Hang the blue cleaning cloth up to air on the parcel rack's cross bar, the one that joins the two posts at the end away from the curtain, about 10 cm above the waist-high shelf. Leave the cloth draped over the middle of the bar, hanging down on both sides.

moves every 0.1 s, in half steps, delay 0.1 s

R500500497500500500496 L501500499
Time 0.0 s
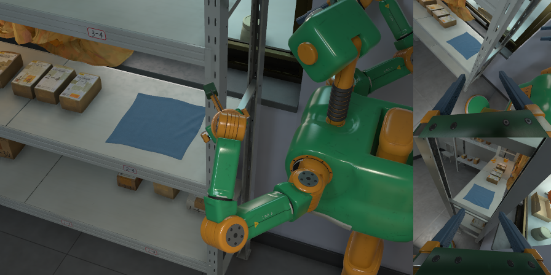C544 R562723592419558507500489599080e632725561 L506723497495566575585464538080e507723419

R492510497500500497500
R477524497499502493495e494508514
R460544499496504487500e488510525
R445560500496504481495e487494524 L499500499
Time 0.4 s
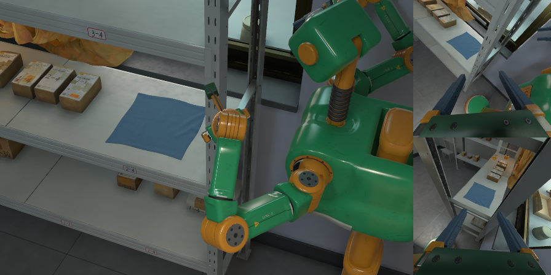C544 R559727592421561507501490599071e632726562 L506723497494566575585464538080e507723420

R434572497496506479500e484480524
R427580495496508479497
R424582495496508479500
R427582495495508477500
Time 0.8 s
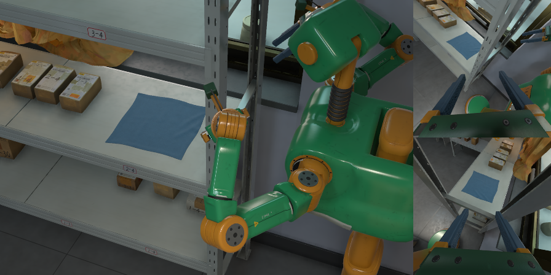C544 R544742593432573508505493600063e628723568 L506723497494566575585464538080e507723420

R427582495495510480500
R424584495496512481497
R424582495496512484500
R422582496498512486500
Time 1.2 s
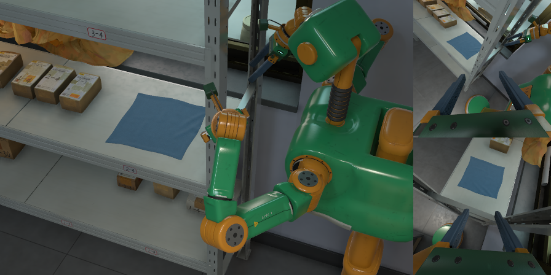C544 R530758592444582510510495599060e613719581 L506723497494566575585464538080e507723420

R422582496498512489500
R422580496497514491500
R422580496497514491500e398576506
R422582496499514493500
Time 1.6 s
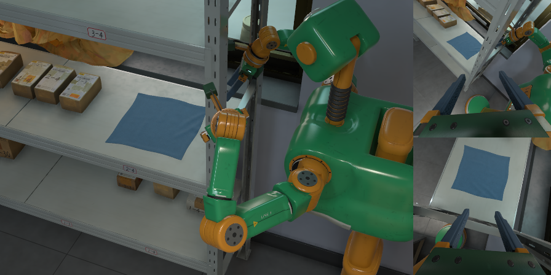C544 R511778592454588511520498598060e590736591 L506723498494566575585464538080e507723420

R424580498499514496500
R424582498500514497500
R429576498500514500500
R436568497500514500500
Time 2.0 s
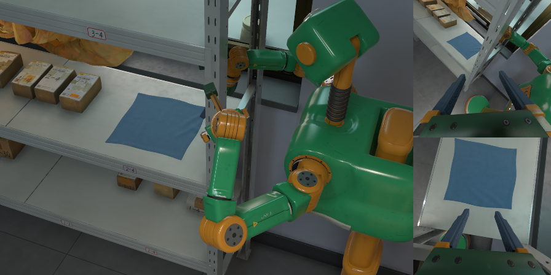C544 R496793592459590513528499596060e571748588 L506723497494566575585464538080e507723420

R449554499499510501500
R465538500500508503500
R482522501
R494508500
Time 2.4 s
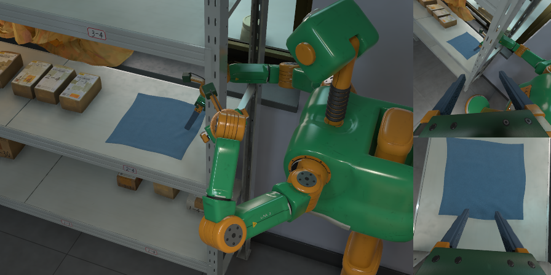C544 R484805592461591514535500594060e559753582 L506723497494566575585464538080e507723420

hold
hold
R501500501
hold
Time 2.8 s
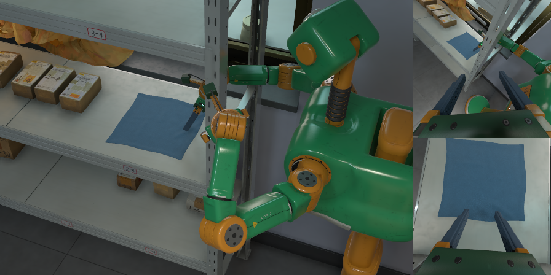C544 R483806592460591515536500593060e558753581 L506723497495566575585464538080e507723419

R500502500
R500514500
R500524503500502500500
R498532504
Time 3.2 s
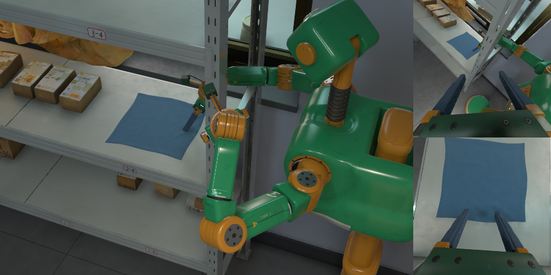C544 R483807592460591515536500593060e558754580 L506723497495566575585464538080e507723420

R497534503
R501532501501502499500
R503526500
R503518500501500501500
